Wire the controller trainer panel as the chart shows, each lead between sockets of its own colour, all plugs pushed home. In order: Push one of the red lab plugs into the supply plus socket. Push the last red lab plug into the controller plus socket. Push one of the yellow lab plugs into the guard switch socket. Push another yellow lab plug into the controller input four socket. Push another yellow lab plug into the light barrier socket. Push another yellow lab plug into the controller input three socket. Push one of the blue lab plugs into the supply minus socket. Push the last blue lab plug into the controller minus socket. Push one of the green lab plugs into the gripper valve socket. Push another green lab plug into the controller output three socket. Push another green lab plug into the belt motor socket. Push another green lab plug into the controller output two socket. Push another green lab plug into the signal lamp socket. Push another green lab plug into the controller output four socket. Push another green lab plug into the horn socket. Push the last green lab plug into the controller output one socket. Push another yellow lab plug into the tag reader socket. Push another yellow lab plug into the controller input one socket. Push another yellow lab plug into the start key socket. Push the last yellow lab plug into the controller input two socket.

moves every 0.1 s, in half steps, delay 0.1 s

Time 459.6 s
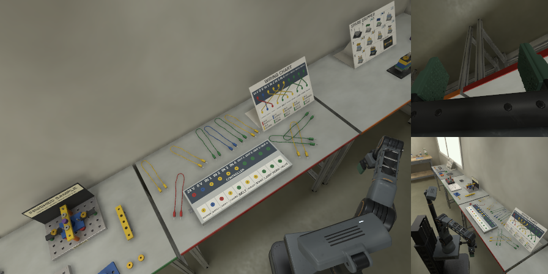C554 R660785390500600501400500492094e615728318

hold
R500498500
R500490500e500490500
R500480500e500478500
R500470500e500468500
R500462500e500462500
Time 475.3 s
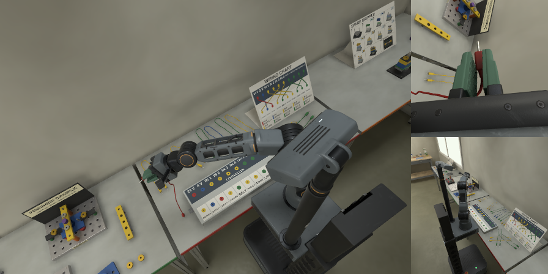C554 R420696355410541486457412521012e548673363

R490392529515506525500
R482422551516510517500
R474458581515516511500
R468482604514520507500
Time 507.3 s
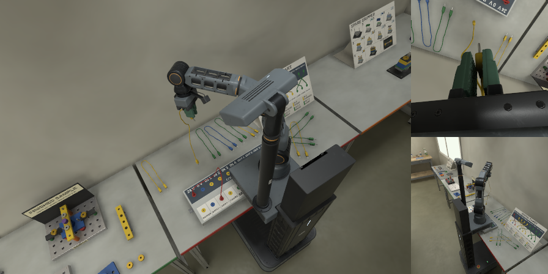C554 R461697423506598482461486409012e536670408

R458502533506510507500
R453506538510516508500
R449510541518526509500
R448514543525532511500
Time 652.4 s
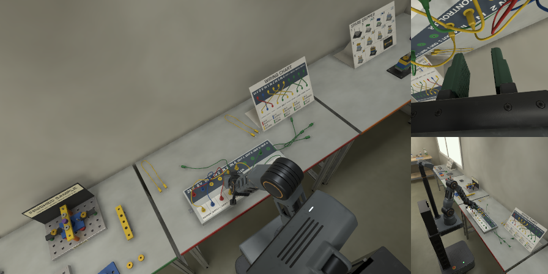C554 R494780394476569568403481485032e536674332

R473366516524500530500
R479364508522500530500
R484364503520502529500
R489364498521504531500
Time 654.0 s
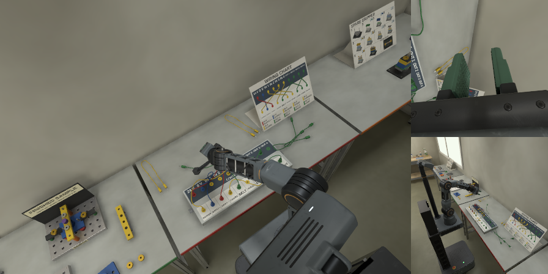C554 R470740404461566563440429537032e548669320

R450570527459522521500
R450570525460522523500
R450568525460524524500
R448568527461524526500
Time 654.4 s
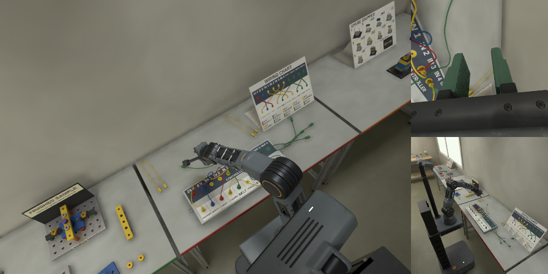C554 R460755410458577548458437565032e535674333

R448568527463524528528
R448568527463524528500
R448568527463524528500
R448568525463522530500
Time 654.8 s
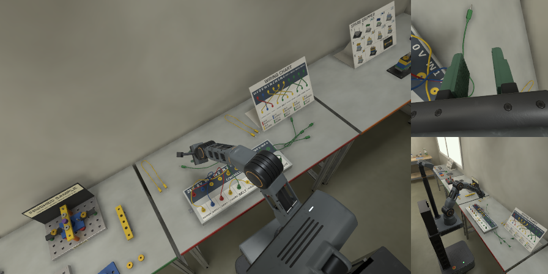C554 R449769416450580534482452586038e524683346

R448568525464522532500
R446566525463520536500
R444564526465520538500
R447562529468518541500
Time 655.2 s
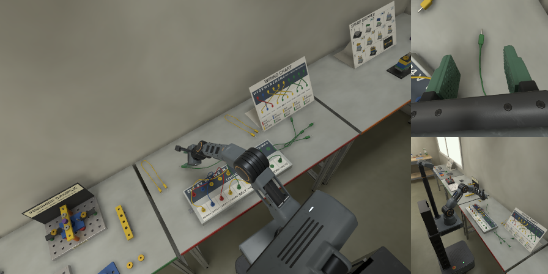C554 R437783422436573522505475597060e516696357

R451560530474518542500
R462564534479518539500
R472566532486516531500
R486560521492510520500
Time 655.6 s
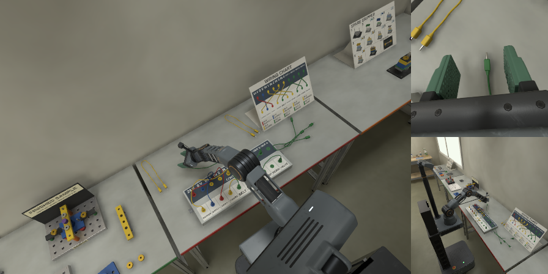C554 R428797428420557519521496598060e511713367

R496544509496506511500
R500520500
R500506498
hold
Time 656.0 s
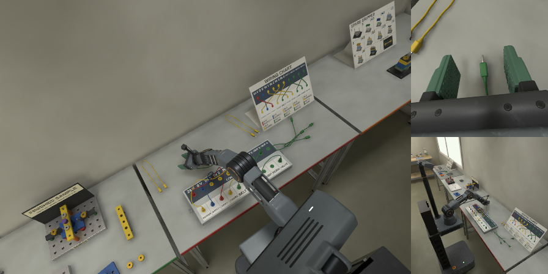C554 R427804430417552521525500597060e509723371

hold
R500512500500500500461
R500524500
R500532498
R500528500
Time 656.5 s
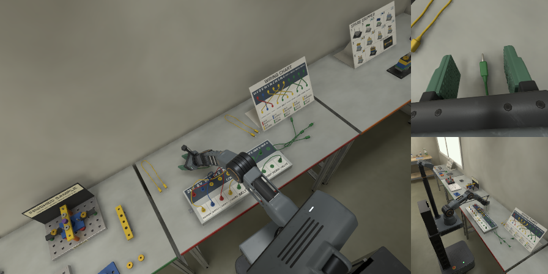C554 R427807430417552521525500597060e508725371

R500532500
R500532500
R502528498
R500518500
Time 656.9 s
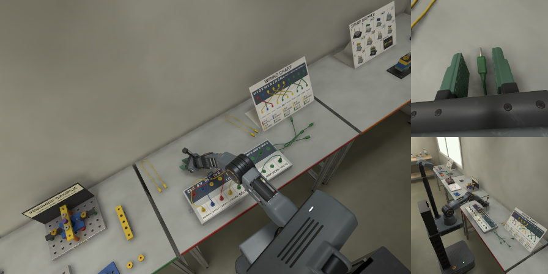C554 R427814430417552521525500597029e507730372

R500512500
hold
R500502500
hold
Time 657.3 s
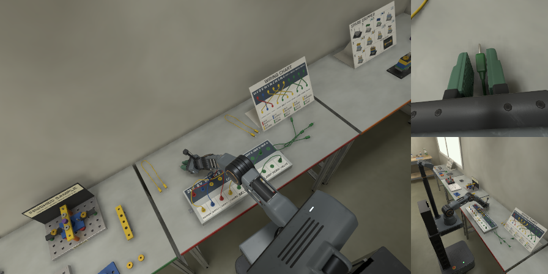C554 R427816430417552521525500597021e507732372

R500502500500500500479
R502502500
hold
R504502499
hold
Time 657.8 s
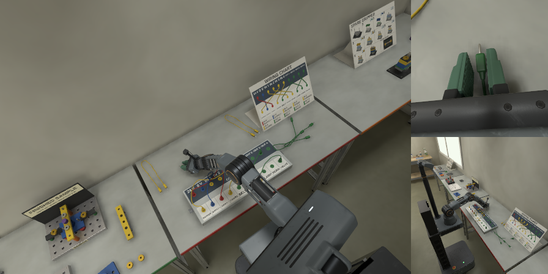C554 R427816430417551521525500597019e507732372

hold
R500502500
hold
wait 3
R500472500
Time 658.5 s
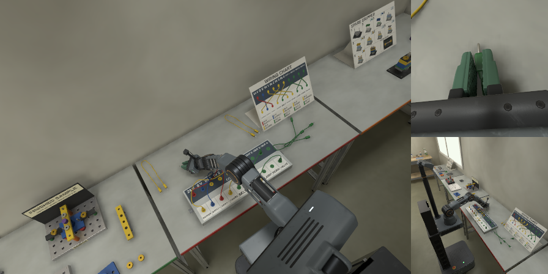C554 R427816430417551521525500597012e507732372

R500440502498498498500
R506402501493496495500
R516388497486496493500
R528390498483498487500
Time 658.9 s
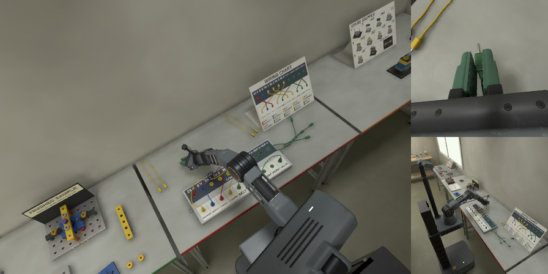C554 R428802430418554518523503597012e509723371

R541406500481500479500
R552424506483504475500
R561434510484508471500
R573440516483512467500
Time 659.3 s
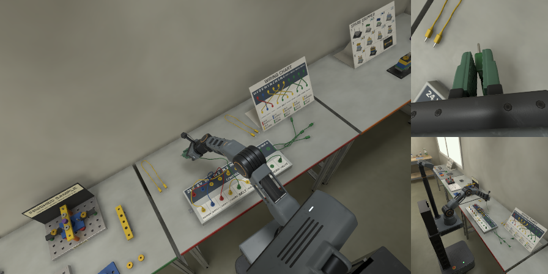C554 R437783430427567512526511596012e516707367

R582444520483514465500
R588452521482514461500
R592460522481516459500
R594470520479516457500
